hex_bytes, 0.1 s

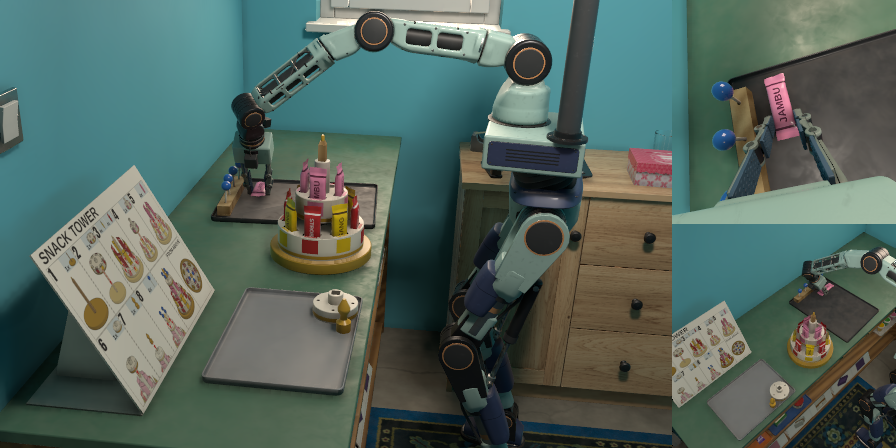R -190 728 1989, 3 87 50, 100 0 -8, 35. Base. Camera 1518, 1 39 92, 100 -2 0

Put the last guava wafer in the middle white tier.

83F81972A8027B0801C5D800800800
